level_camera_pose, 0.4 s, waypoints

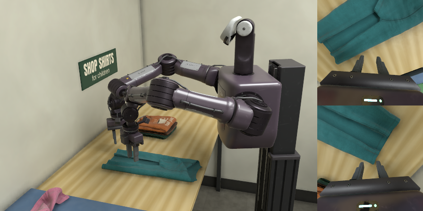R -219 684 1366, 0 100 1, -98 0 -22, 37. L -137 661 1163, 0 100 0, 62 0 -78, 37. Base. Camera 1539, -1 35 94, 100 4 0
R445671592500600501402500478037 L466665541500600500562500422037 B500500500

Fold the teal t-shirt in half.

R446671592500600501401500483037 L463666540500600500566500425037
